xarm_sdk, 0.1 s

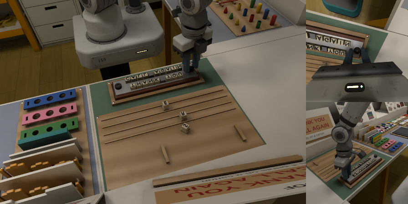R 382 229 842, 0 0 -100, -32 95 0, 25. Camera 922 -12 1349, -64 13 -75, 27 96 -6
arm.set_servo_cartesian([382.2, 229.1, 842.4, 180.0, 0.1, -161.6])
arm.set_gripper_position(197)

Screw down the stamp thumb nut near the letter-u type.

arm.set_servo_cartesian([382.2, 229.1, 842.4, 180.0, 0.1, -165.6])
arm.set_gripper_position(3)
